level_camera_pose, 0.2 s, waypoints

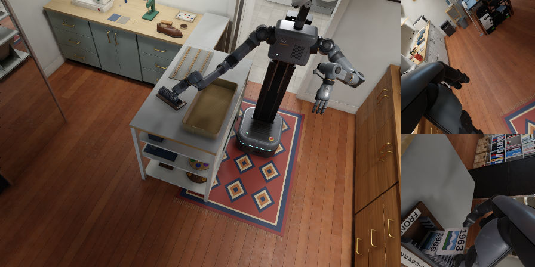R -96 1460 1478, -37 81 46, -73 5 -68, 30, tips 17 14 123, 26 77 125, 6 43 70, -13 41 62. L 765 1203 1167, 0 100 0, 29 0 96, 96, tips 17 13 122, 29 -106 123, 6 -107 125, -18 -107 121. Base. Camera 1583, 4 79 61, 100 -6 0
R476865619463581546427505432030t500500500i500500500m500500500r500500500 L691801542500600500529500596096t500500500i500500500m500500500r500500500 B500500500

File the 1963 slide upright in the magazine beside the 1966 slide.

R476865620463581546427505432015t501504500i500496499m500500501
